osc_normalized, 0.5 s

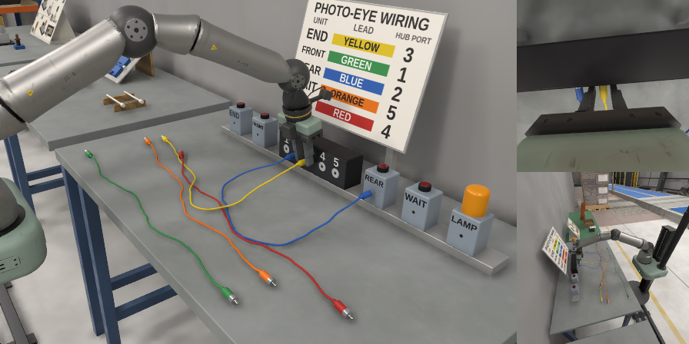R 752 -145 65, 21 0 -98, 0 -100 0, 27. Base. Camera -7 -968 573, 54 72 -44, 80 -60 0

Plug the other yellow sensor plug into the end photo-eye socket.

[-0.054, 0.061, 0.190, 0.001, -0.022, 0.262, 0.51, 0.000, 0.000, 0.000]
